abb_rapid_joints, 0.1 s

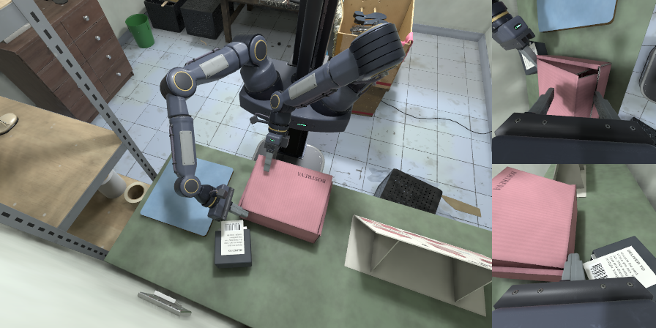R joints 16 73 28 59 3 58 76, 606 -32 95, -10 76 -64, 99 12 -1, 0. L joints -20 49 25 126 74 -55 39, 415 -2 148, 57 0 -82, -82 0 -57, 76. Torso joints 584. Base. Camera 880 119 933, -47 -22 -85, -35 94 -5
T_ROB_R: MoveAbsJ [16.3,73.3,27.7,59.5,2.9,58.4,76.4], vmax, fine, tool0;
T_ROB_R: g_MoveTo 0.0;
T_ROB_L: MoveAbsJ [-20.0,49.2,24.8,125.9,74.3,-54.7,38.6], vmax, fine, tool0;
T_ROB_L: g_MoveTo 76.2;
Set_torso [583.6];
Set_base [0.0,0.0,0.0];

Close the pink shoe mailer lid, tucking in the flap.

T_ROB_R: g_MoveTo 0.2;
T_ROB_L: MoveAbsJ [-20.4,50.5,24.7,127.1,72.5,-55.5,42.2], vmax, fine, tool0;
Set_base [0.0,0.1,0.0];
